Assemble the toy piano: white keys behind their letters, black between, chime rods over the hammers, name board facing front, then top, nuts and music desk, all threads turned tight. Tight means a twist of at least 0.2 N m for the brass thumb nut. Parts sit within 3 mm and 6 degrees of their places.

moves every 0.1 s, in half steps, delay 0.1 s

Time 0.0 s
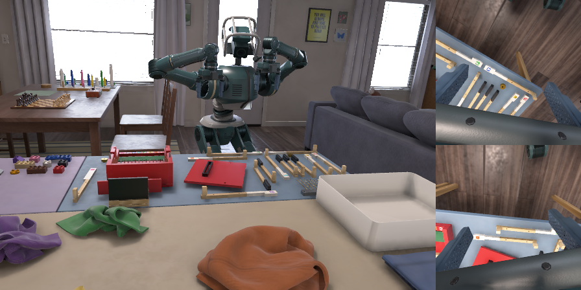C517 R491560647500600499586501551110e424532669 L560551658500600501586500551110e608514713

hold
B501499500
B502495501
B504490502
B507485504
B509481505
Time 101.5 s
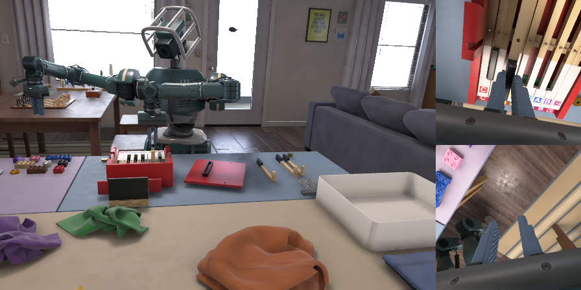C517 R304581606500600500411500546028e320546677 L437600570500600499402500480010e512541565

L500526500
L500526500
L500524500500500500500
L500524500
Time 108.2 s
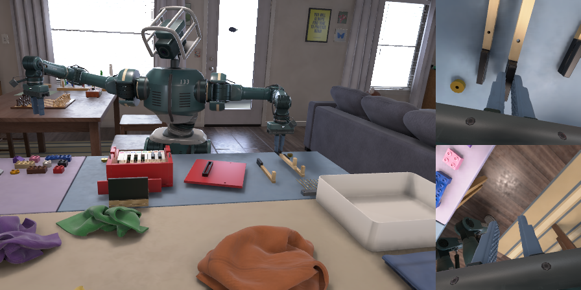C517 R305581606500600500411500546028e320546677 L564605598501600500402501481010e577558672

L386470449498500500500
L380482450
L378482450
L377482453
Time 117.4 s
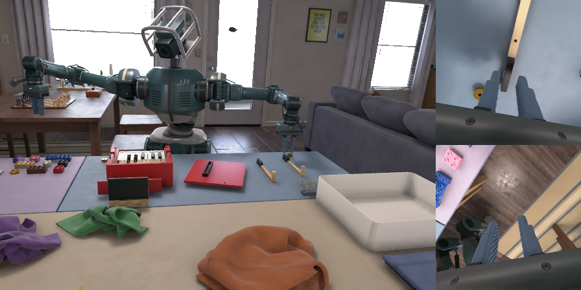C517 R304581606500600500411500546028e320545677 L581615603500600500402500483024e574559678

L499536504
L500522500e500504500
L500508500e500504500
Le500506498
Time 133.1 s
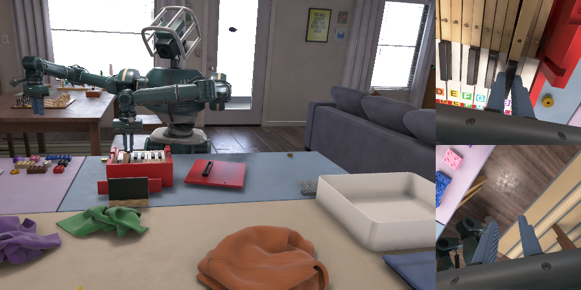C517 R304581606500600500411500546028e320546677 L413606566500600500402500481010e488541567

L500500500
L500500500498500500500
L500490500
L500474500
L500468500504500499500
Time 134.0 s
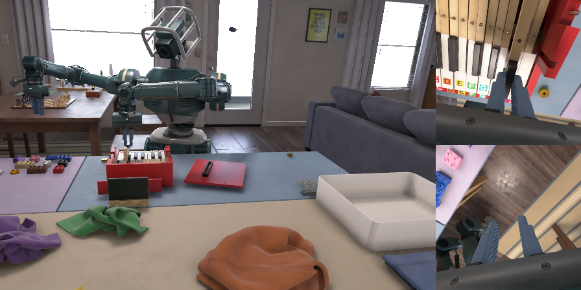C517 R305581606500600500411500546028e320546677 L413600566499600506402500480010e489540567

hold
L500500500
hold
hold
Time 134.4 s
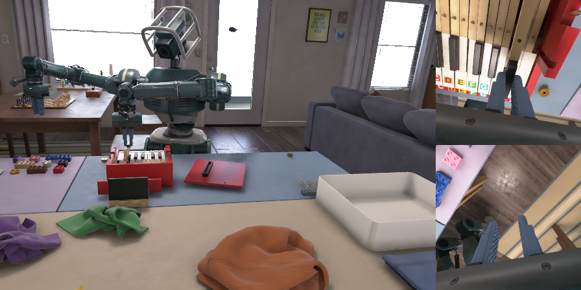C517 R304581606500600500411500546028e320546677 L413600566499600507402501480010e489540567

L498500500
hold
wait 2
L500502500502500502500
L500504502504500501500
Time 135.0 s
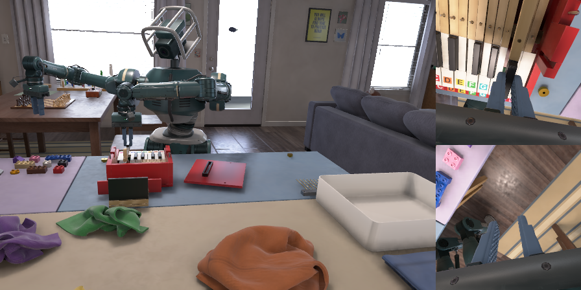C517 R304581606500600500411500546028e320546677 L413600566499600507402500480010e489540567

L498506500504500501500
L496506499
L498506500
L504504501
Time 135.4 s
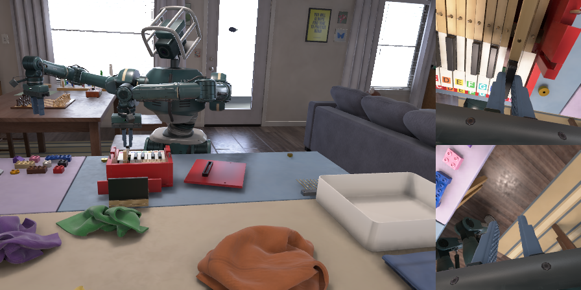C517 R304581606500600500411500546028e320546677 L412601566498600509402500480010e488541567

L506502501
L506502501
L502502502
L498504498
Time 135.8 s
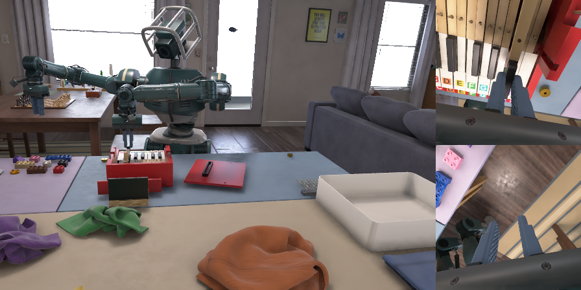C517 R304581606500600500411500546028e320546677 L413602566498600509402500480010e490541567

L493504497
L491502498
L498502500
L504502501
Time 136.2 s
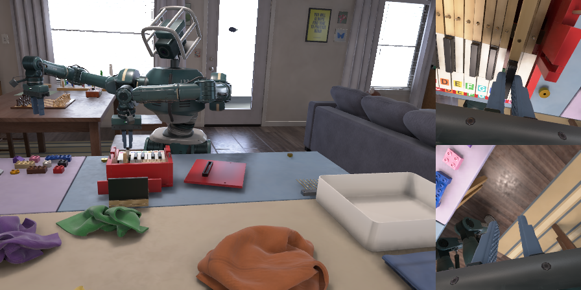C517 R304581606500600500411500546028e320546677 L412602566498600509402500480010e488542567

L508502500
L506502501
L502504502
L496504499
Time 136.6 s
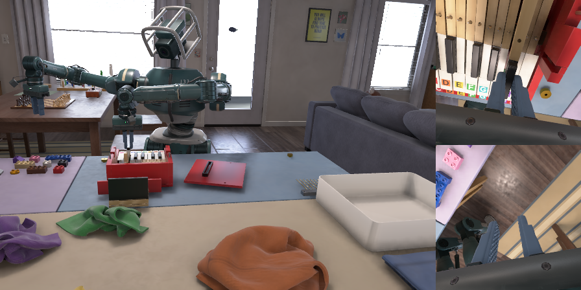C517 R304581606500600500411500546028e320546677 L413603566498600509402500480010e490542567

L491502498
L494502499
hold
L504504501
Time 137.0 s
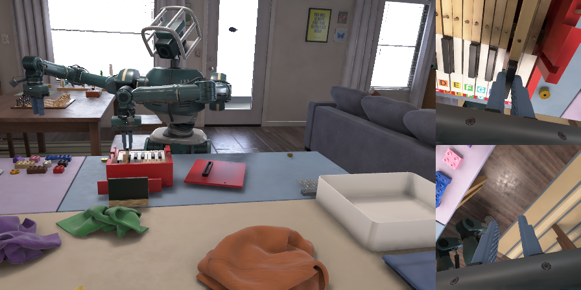C517 R304581606500600500411500546028e320546677 L412604566498600509402500480010e488542567

L506504501
L508504500
L504502501
L500502500
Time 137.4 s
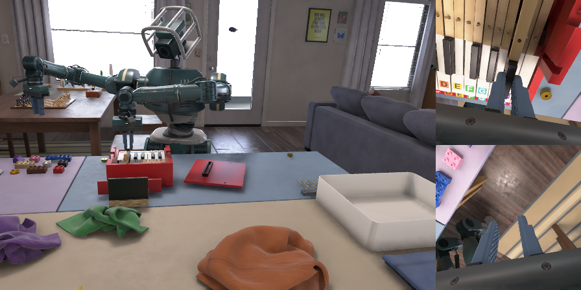C517 R304581606500600500411500546028e320546677 L414604566498600508402500480010e490542567

hold
L498502500
L498502500
L496502501
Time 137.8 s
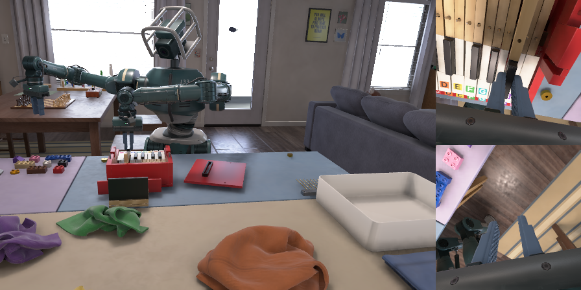C517 R305581606500600500411500546028e320546677 L413604566498600508402500480010e489542567

L498506500
L500508500
L500510500
L500510500
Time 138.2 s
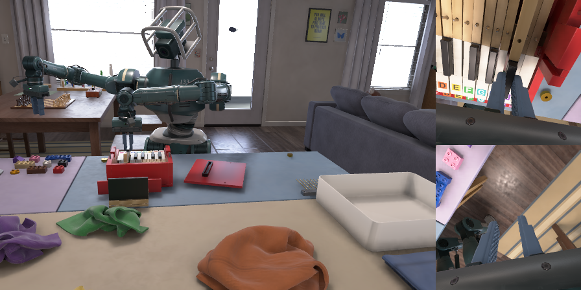C517 R304581606500600500411500546028e320546677 L413605566498600508402500480010e489543567

L500510500
L500510502
L500510502
L500510500
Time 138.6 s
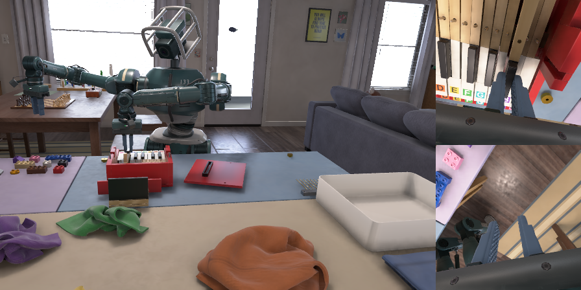C517 R304581606500600500411500546028e320546677 L413607566498600508402500480010e489544567

L500508498
L500506500
L500508500
L500510500
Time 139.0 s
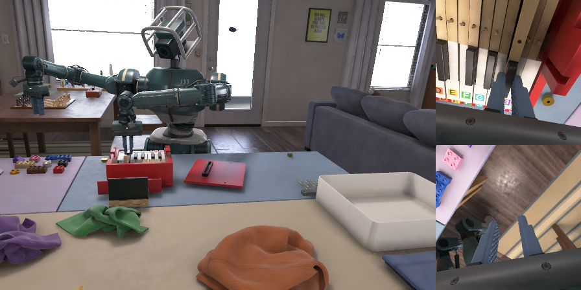C517 R304581606500600500411500546028e320546677 L413609566498600509402500480010e489545566

L500516498
L498518498
L498514498
L500506498500500500500
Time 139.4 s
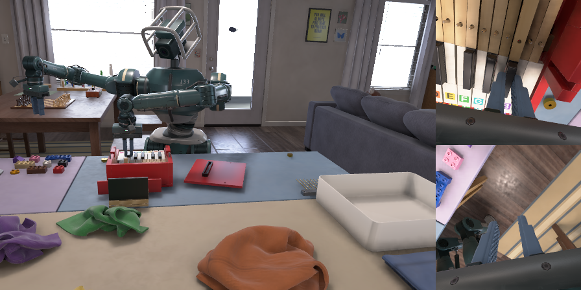C517 R305581606500600500411500546028e320545677 L413612566498600509402500480010e488546566

hold
hold
L500500500
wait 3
L500500498500500500510
L500500498500500500506
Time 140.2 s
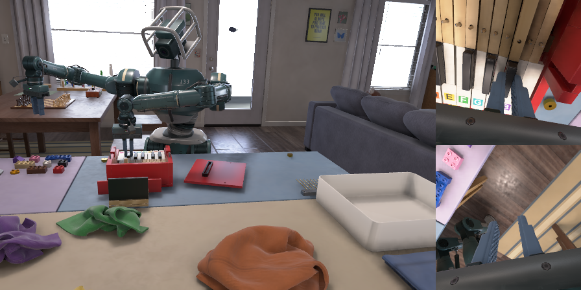C517 R304581606500600500411500546028e320546677 L413612566498600510402500480012e488546566

L500502500
hold
hold
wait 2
L500478500
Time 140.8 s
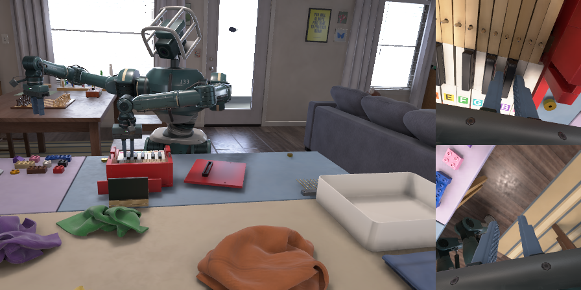C517 R304581606500600500411500546028e320546677 L413612566499600510402500480016e488546566

L500452500
L500428500
L500418500
L500424500
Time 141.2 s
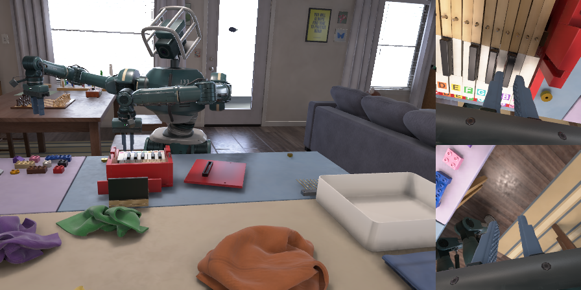C517 R304581606500600500411500546028e320546677 L413601566498600509402500480016e489540567

L500442500
L500470500
hold
hold
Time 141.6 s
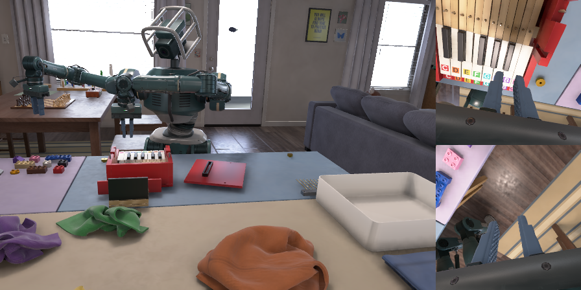C517 R304581606500600500411500546028e320546677 L413591566499600509402500480016e489536568

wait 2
B500502502
B501507507
B502514515
B504522524
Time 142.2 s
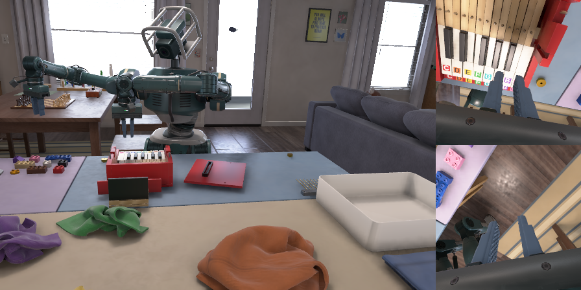C517 R308581603500600500410500545028e323546674 L417591565499600509402501478016e493536568

B504528530
B505532534
B505533536
B505533537
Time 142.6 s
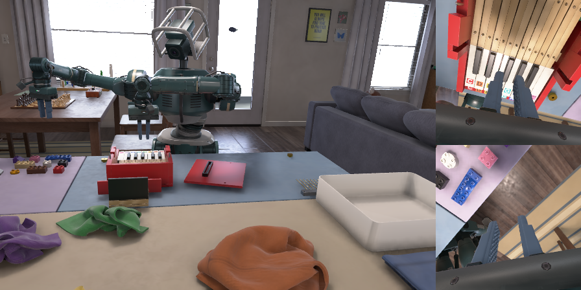C517 R327581587500600500407500536028e334546660 L439591560497600509405500469016e514536571

B504532535
B504529531
B504523525
B503516519
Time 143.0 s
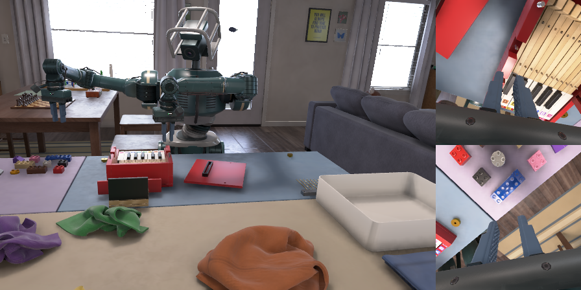C517 R344581576500600500404500528028e346546647 L458591558496600509408500461016e534536575

L498500500 B501509511
hold
hold
hold
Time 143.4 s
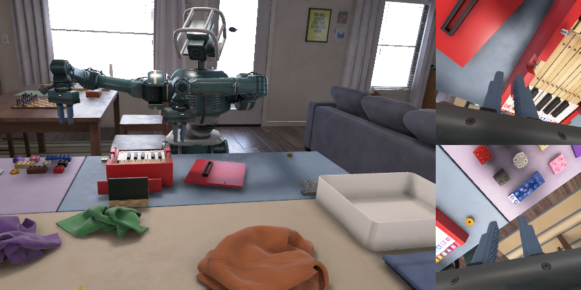C517 R349581572500600500403500525028e349545645 L464591558496600509409500458016e538536576

hold
hold
L525492493498494498522
L554486485493486497500
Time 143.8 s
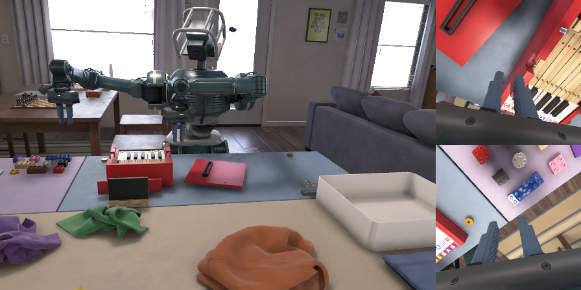C517 R349581572500600500403500525028e349546645 L464591558496600509409501458016e539535577

L591496476489476494500
L612510470486470492500
L626518466486466490500
L628518467486466489500
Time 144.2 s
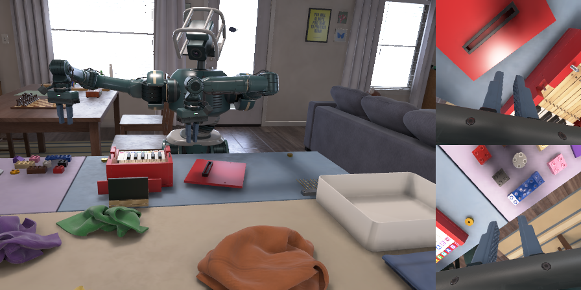C517 R349581572500600500403500525028e349546645 L484591552500600500418500442016e557533580

L628518469488468488500
L628518469487468486500
L630518467489466486500
L630518467489466486500
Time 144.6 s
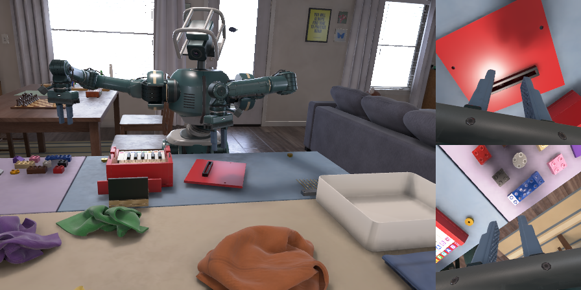C517 R349581572500600500403500525028e349546645 L511595545510599491434500425038e573533587

L628518469491466483500
L631518471491466483500
L629516471491468483500
L631518471493466483500e534502526
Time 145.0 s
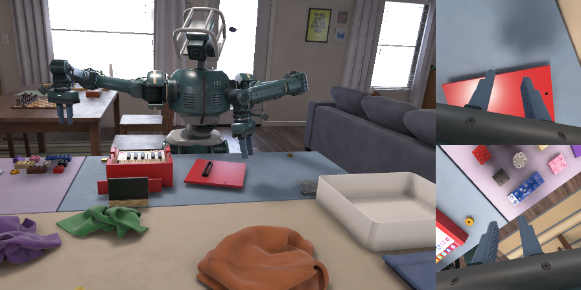C517 R349581572500600500403500525028e349546645 L538599539523597489455500411038e584534593

L631518471495466483500
L631516471495466483500
L629518473495468483500
L629518473497468482500
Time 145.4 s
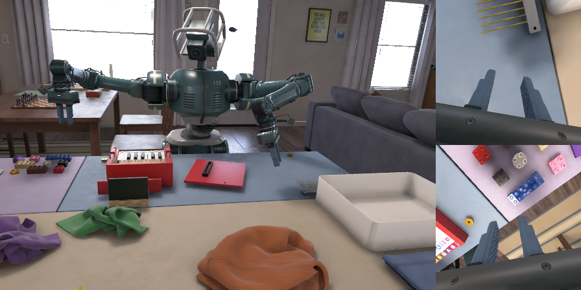C517 R349581572500600500403500525028e349545645 L565602532537593492478500402038e589536597

L629516473499466482500
L630516475498466480500
L628516475501466482500
L620516477501470484500
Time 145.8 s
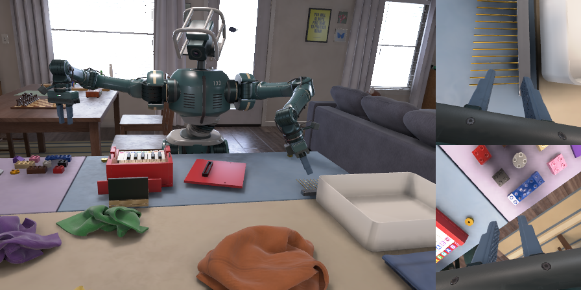C517 R349581572500600500403500525028e349545645 L596606526551586503505501400038e588541595

L596518479501476485500
L564520486500484490500
L531512492499492494500
hold
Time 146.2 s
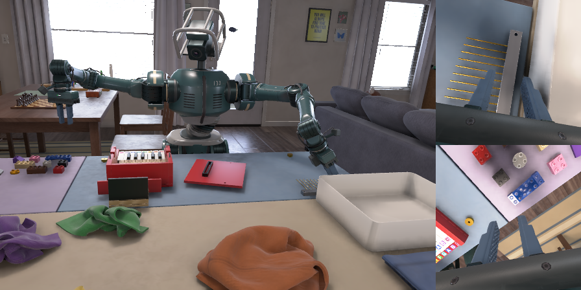C517 R349581572500600500403500525028e349545645 L611610523556582511518500402038e584547591

L500500498
L498500498500500500500
hold
hold
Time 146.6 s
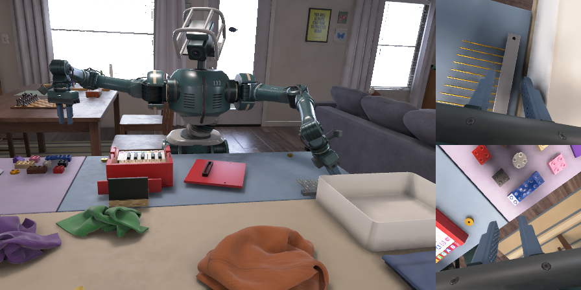C517 R349581572500600500403500525028e349545645 L611610523556582511519500402038e584547590

L500500500
hold
L496512499
L485532495
L482546493
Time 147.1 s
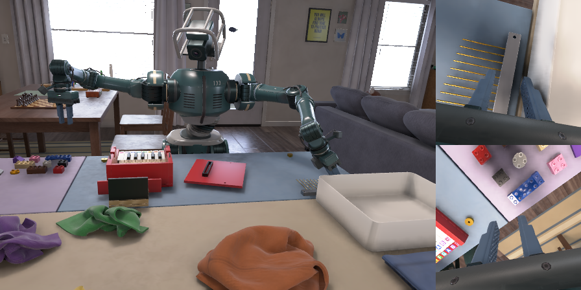C517 R349581572500600500403500525028e349545645 L610613523556582511519500402038e583548590

L489546496
L496536501
hold
L499534506508502498462
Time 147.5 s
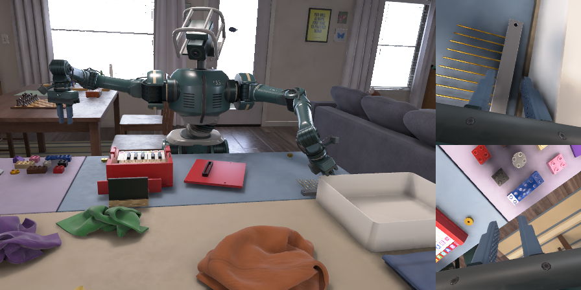C517 R349581572500600500403500525028e349545645 L608616521554584507520496402038e583550590

L499532506511502496500
hold
hold
hold
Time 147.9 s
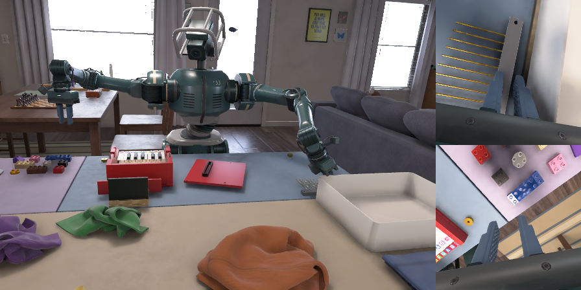C517 R349581573500600500403500525028e349545645 L608616521554584507520495402007e583550590

hold
hold
hold
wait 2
L503542514520502490538
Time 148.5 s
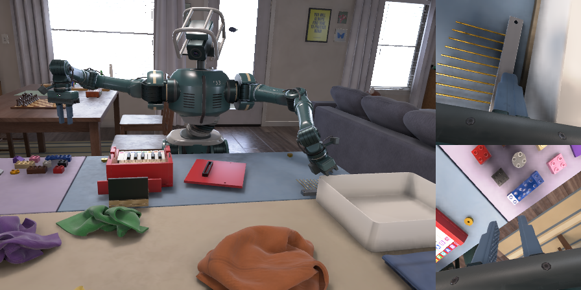C517 R349581573500600500403500525028e349545645 L608616521554584506520495402000e583550590

L503552518526502487500
L503556518
hold
hold
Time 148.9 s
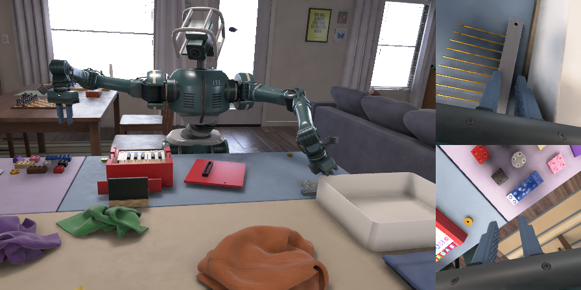C517 R349581573501600500403501525028e349545645 L608616521555584507520496402031e582550589

hold
hold
L503556518
hold
L503556518526504487500
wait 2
L505534517
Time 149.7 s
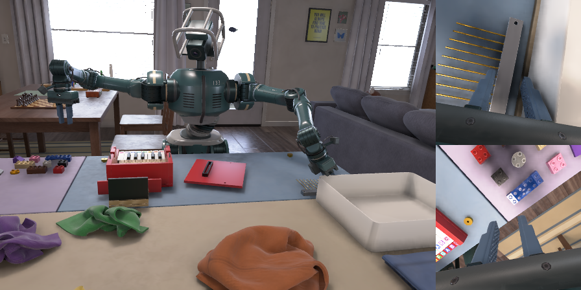C517 R349581573500600500403501525028e349545645 L608616521554584507520496402038e583551589

L507514517
L514496518
L520486517e486488492
L516486511e491492494
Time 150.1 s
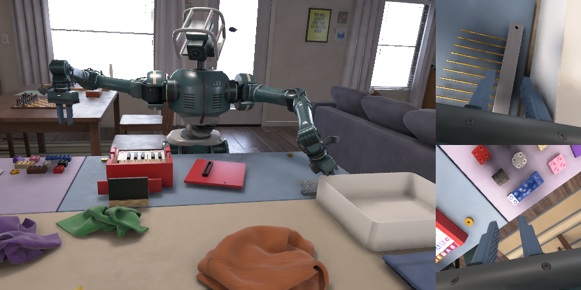C517 R349581572500600500403500525028e349546645 L610614523557581513518503402038e582549589

L507490503e491496494
hold
hold
hold
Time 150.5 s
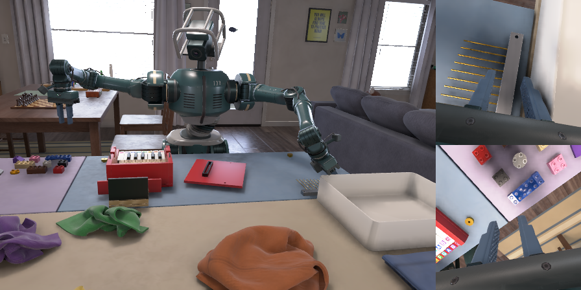C517 R349581572500600500403500525028e349545645 L611613524559580515518505402038e581548588

hold
L491512496494498503500
L484524491489498506500
L486532492491498504500
L493538497496500503500
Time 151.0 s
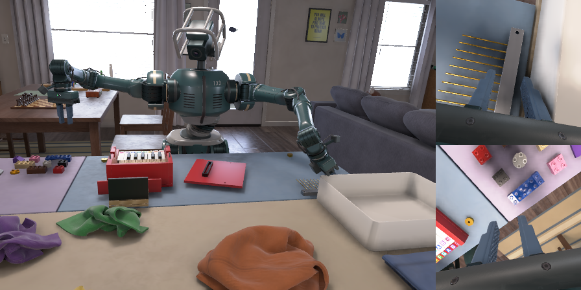C517 R349581572500600500403500525028e349545645 L609615523557582511519500402038e582549589

L496538501
L498534502506502499462
hold
hold
